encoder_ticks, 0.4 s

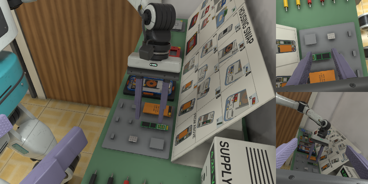R joints 16 49 19 115 -52 76 -58, 402 -205 303, 24 97 -7, 93 -21 29, 128. L joints 94 33 -97 88 -75 70 -38, 510 73 57, 0 -33 -94, -100 0 0, 52. Torso joints 279. Camera 564 -354 533, -15 73 -67, 98 20 0
2225,2602,2260,3359,1452,2913,1384,128,3122,2419,949,3047,1200,2849,1619,52,279

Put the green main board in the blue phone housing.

2226,2602,2260,3359,1452,2913,1384,128,3108,2417,945,3047,1190,2835,1619,52,279
